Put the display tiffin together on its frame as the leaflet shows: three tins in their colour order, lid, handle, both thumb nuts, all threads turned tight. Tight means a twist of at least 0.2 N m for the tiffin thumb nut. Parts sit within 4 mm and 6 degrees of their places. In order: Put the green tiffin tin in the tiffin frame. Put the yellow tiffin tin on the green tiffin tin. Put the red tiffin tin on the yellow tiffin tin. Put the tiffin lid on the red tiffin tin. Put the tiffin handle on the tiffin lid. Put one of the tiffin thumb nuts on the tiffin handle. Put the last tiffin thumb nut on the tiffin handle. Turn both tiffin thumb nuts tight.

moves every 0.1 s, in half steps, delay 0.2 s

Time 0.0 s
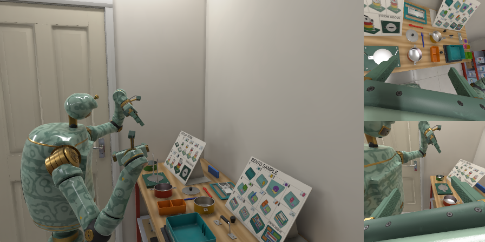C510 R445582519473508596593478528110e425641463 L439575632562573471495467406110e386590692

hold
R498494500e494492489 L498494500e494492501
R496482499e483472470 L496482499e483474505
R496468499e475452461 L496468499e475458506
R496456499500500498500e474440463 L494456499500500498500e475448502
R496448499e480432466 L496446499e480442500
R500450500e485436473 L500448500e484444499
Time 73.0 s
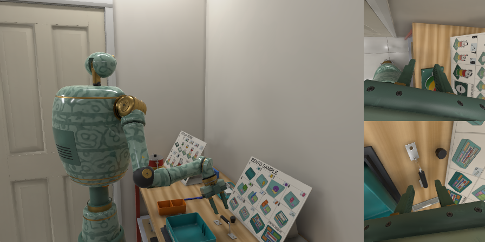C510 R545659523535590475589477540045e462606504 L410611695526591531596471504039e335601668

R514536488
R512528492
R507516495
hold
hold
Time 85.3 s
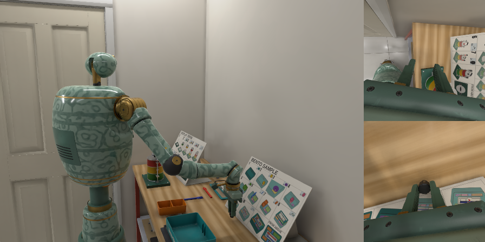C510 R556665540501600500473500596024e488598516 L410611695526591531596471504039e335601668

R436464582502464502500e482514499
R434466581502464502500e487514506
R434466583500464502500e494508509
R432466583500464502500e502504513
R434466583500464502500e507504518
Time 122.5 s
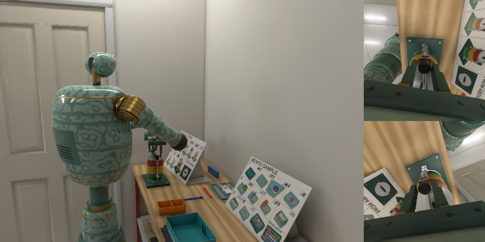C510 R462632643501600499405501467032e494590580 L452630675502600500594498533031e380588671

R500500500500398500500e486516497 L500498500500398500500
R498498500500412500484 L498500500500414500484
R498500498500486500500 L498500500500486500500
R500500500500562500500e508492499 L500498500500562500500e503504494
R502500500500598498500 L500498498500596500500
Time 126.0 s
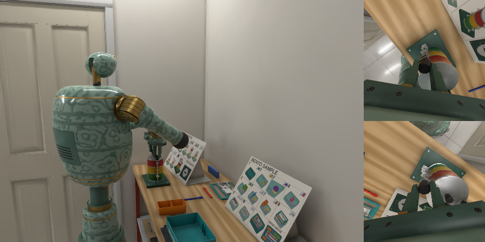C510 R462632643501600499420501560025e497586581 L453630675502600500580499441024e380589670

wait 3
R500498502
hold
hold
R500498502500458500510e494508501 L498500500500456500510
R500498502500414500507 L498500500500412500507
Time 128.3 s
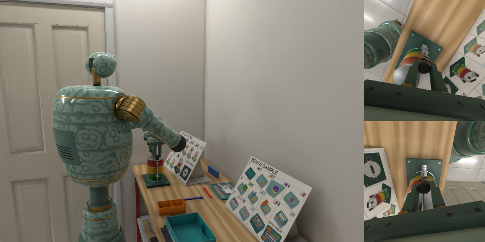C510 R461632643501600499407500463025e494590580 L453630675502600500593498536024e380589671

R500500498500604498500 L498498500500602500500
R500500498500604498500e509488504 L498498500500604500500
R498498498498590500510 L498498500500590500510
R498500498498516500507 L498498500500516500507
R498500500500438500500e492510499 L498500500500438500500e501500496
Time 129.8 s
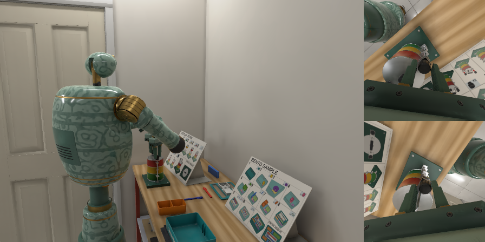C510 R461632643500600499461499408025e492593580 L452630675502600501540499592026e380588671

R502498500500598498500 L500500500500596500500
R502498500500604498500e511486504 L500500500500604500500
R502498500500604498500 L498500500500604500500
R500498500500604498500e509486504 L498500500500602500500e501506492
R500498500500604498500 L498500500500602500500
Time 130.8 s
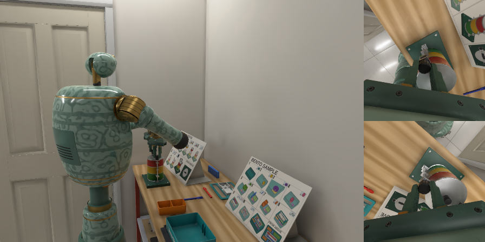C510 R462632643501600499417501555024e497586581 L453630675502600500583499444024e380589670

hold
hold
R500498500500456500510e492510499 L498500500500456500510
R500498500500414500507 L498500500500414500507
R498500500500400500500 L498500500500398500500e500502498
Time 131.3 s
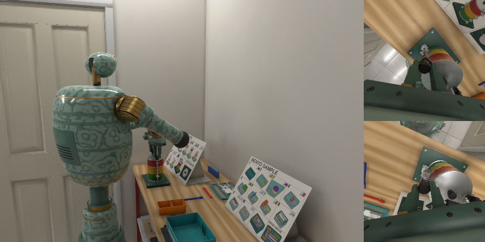C510 R462632643501600499414501552034e497587581 L453630675502600500585499448032e380589670

R498500500500398500500 L500498498500396500500
R500500500500396498500e488516498 L500498498500398500500
R500500500500398500500 L500498500500398502500
R498500498500398500500 L498500500500398502500
R500498500500398500500e487516496 L500500500500398500500
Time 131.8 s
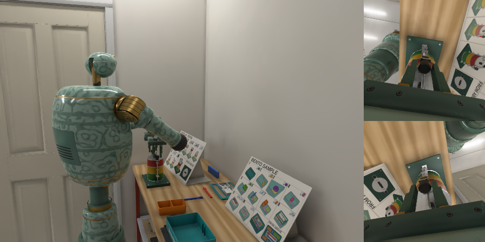C510 R462632643501600499409500459031e494590581 L452630675501600500591499542031e380589671

R500500500500398500500 L500500500500398500500
R498500500500412500485 L498498500500412500484e500502498
R498500498500484500500 L498498498500484500500
R502500500500562498500e508494501 L500500500500562500500
R502500500500598498500 L500500500500598500500
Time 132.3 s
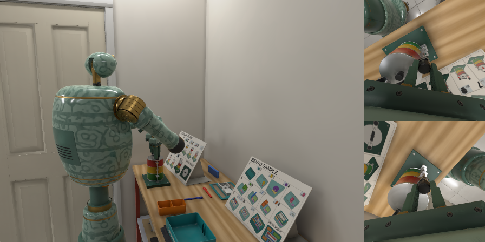C510 R461632643501600499457499410025e492593580 L452630675502600500543499590025e380588671

R502500500500604498500e512486502 L500500500500604500500
R502500500500604498500 L500500498500604500500
R502498500500604498500e510488502 L498500498500602500500
R500498500500604498500 L498498498500602500500
R500498500500604498500e509488504 L498498498498602500500
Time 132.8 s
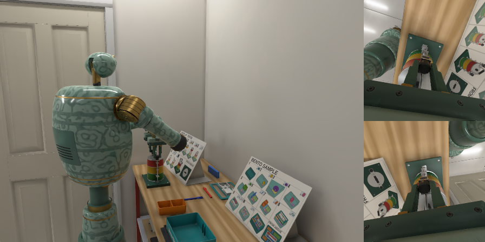C510 R462632643501600499402500482025e495590581 L453630675501600501598498517024e380589670

R500498500500602498500 L498498498498602500500
R500498500500588498510 L498498498500588500510
R500498500500516498507e500498502 L498500498500516500507
R498500500500438500500 L498500500500438500500e501502496
R498500500500402500500 L498500500500404500500
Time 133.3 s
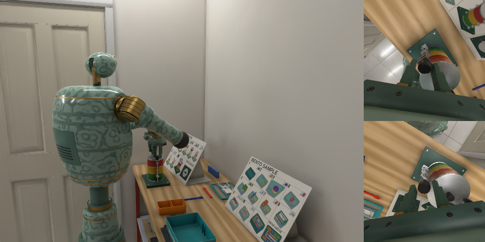C510 R462632643501600499414501550034e497587581 L453630675501600501587499450032e380589670

R500500500500398500500 L500498498500398500500
R500500500500398500500e488514498 L500498500500398500500
R500500498500398500500 L500498500500398500500
R498500498500398500500e489514496 L500500500500398500500e500500500
R500498500500398500500 L500500500500398500500
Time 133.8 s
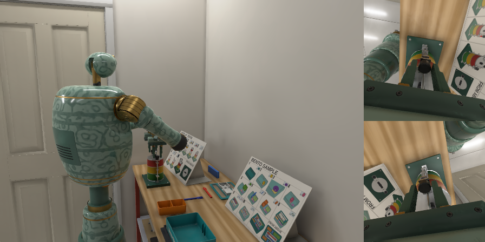C510 R462632643501600499409500459032e494590580 L452630675502600500591498541031e380588671

R500500500500398500500e488514498 L498500500500398500500
R500500500500412500484 L498498500500412500484
R498500498500484498500 L500498498500484500500
R498498500500562498500e506494501 L500498500500562500500
R502498500500598498500 L500498500500596500500
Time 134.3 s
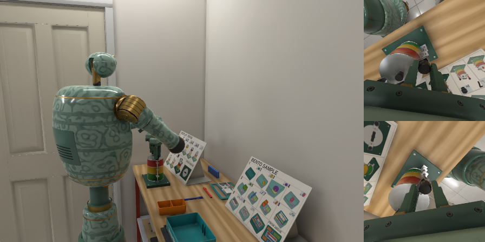C510 R461632643501600499457499410025e492593580 L452630675502600500543499590024e380588671

R502498500500604498500e512488502 L500498498500602500500e503506494
R502498500500604500500 L500498498500604500500
R502498500500604498500e510486502 L500498498500604500500
R500498500500606498500 L498498498500602500500
R500498500500606498500 L498498498500602500500
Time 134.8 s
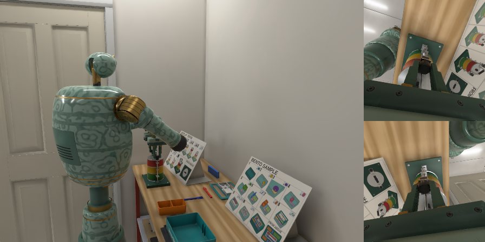C510 R462632643501600499402501481024e495590581 L453630675502600501599498517024e380589670

R500498500500602498500e509488504 L498498498500602500500
R500498500500596498500 L498498498500596500500
R498498500500562500500 L498498498500560500500
hold
L498498498500504500500
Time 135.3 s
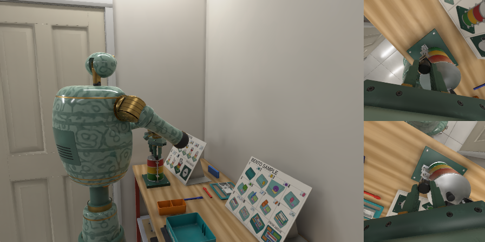C510 R462632643501600499421501561025e497586581 L453630675502600501579499439024e380589670

R498498500500502500500
hold
R498498500500494500510 L498498498500494500510
R498498500500458500507e494508499 L498498498500458500507e501504496
R498498498500420500500 L498498500500418500500
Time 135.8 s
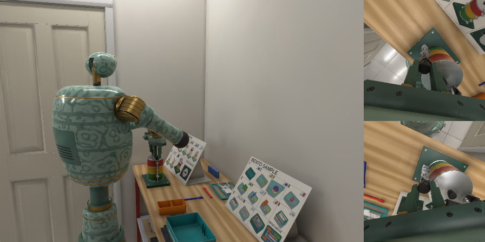C510 R462632643501600499420501561034e497586581 L453630675502600501579499439034e380589670

R498500498500402500500 L498500500500400500500
R500500500500398500500e489516496 L498500500500398500500
R500500500500398500500 L500500500500398500500
R500500500500398500500 L500498500500398502500e502498498
R500500498500398500500 L500498500500398502500
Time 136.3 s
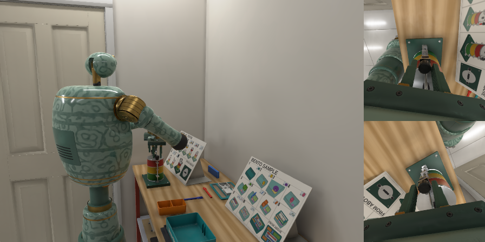C510 R462632643501600499403501477032e495590581 L452630675502600501597498523031e380589671

R500498498500398500500e489516496 L500500498500396500500
R498498500500398500500 L498500500500396500500
R498500500500412500468 L498498500500412500469
R500500500500484500500 L500498500500486500500
R500500500500562500500e504496499 L500500500500562500500
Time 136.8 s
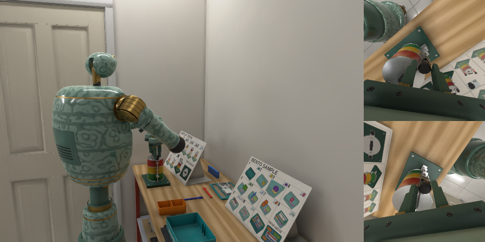C510 R462632643501600499461499408028e492593580 L452630675502600500539499592031e380588671

R502500502500598498500 L500500500500596500500
R500500502500606498500e510488502 L500500500500604500500e501506492
R502500500500608500500 L498500500500604500500
R502498500500606500500e510488502 L498500500500604500500
R500498500500606498500 L498500498500604500500
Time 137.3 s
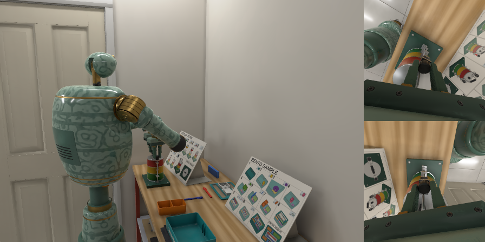C510 R462632643501600499407501462026e494590581 L452630675502600500593498537024e380589670

R500498502500606498500 L498500498500604500500
R500498500500606500500e510490502 L498500498500606500500
R498498498500592500510 L498500498500592500510
R498498498502518500506 L498500498500518500506
R498498500502440500500 L498500500500440500500e501500496
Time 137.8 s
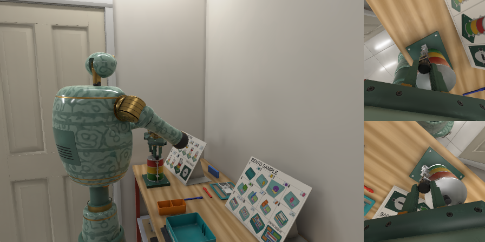C510 R462632643501600499415502553033e497587582 L453630675502600500585499447034e380589670

R500500500500404500500 L498498500500406500500
R500500500500398500500e488516498 L500498500500398500500
R500500500500398500500 L500500500500398500500
R500500500500398500500 L500500500500398500500
R500500500500398500500e488514498 L500498500500398500500e502498500
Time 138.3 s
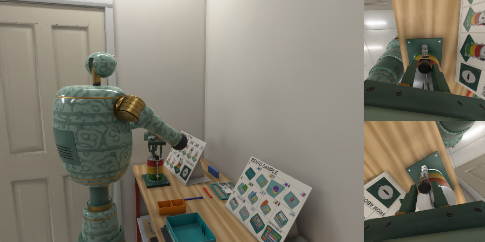C510 R462632643501600499403501477032e495590581 L452630675502600500597498523031e380589670

R500500498500398500500 L498498500500398502500
R498500498500396500500 L498500498500398502500
R498498500502412500469e488514498 L500500500500412500469
R500498500500484500500 L500498500500484500500
R500500500500562498500e506494501 L500498500500562500500
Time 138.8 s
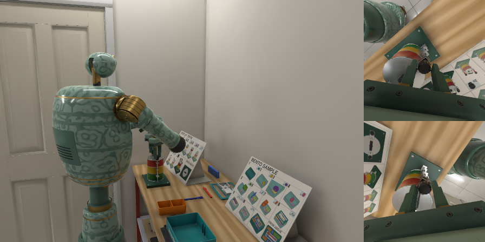C510 R462632643501600499461500408032e492593580 L452630675501600500540499592025e380588671

R500500502500598498500 L500498500500596500500
R500500502500606500500e510486502 L498498500500602500500e499506492
R502500500500608500500 L498500500498604500500
R502498500500606498500e510488502 L500500498498606500500
R500498500500606498500 L501500496500606500500
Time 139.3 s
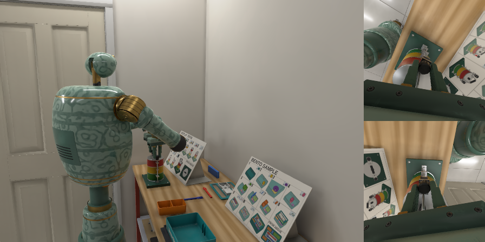C510 R462632643501600499412500453025e494591580 L452630675501600501589498546025e380589671

R500498500500606500500 L498500498500604500500
R500498500500606500500e510490502 L498498500500604500500
R500498500500598500500 L498498500500596500500
R498498500500560500500 L498498498500562500500
R498500498500522500500
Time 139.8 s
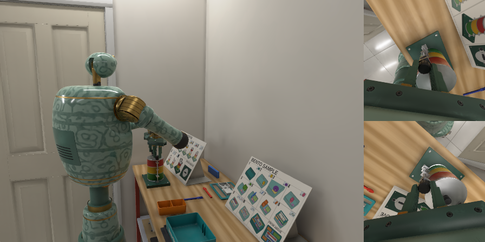C510 R462632643501600499416501555025e497587581 L453630675501600500584499445025e380589670

hold
hold
hold
R498500500500458500510 L498500500500458500510
R498500500500414500507e491512496 L498500500500414500507e498502498
R498498500500400500500 L500498500500398500500
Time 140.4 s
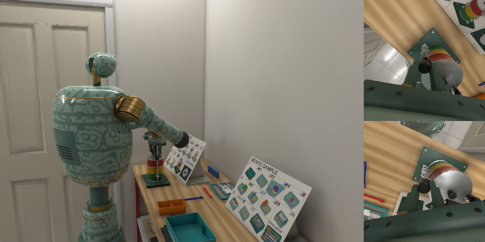C510 R462632643501600499422501562025e497586581 L453630675501600501578499438024e380589670

R500498500500400500500e489514496 L500498498500398500500
R500500500500398500500 L500500500500398500500
R500500500500398500500 L500500500500398500500
R500500498500398500500e491516496 L498498500500398500500e500500500
R500500498500398500500 L498498500500398500500
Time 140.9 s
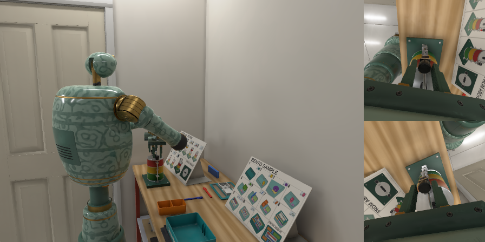C510 R462632643501600499403501477032e495589581 L453630675502600500597498523031e380589670

R498500500500398500500 L500500498500398500500
R500498500502412500469e488512498 L500500500500412502469
R500498500500484500500 L498500500500484502500
R502498502500562498500e506494503 L500498500500562500500
R502500502500596498500 L500498500500596500500
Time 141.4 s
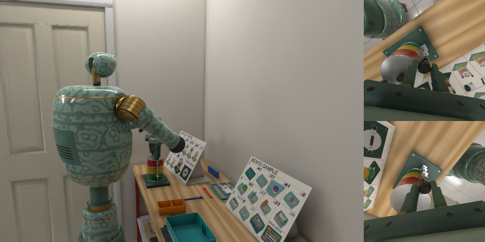C510 R462632643501600499461499408025e492593580 L452630675502600500539499592025e380588671

R500500502500606500500 L500498500500604500500
R500498502500608500500e510488502 L500500500498604500500e501506494
R502498500502606500500 L500500498498606500500
R500498500500606498500 L498500498500604500500
R500498500500606498500e508486503 L498500500500604498500
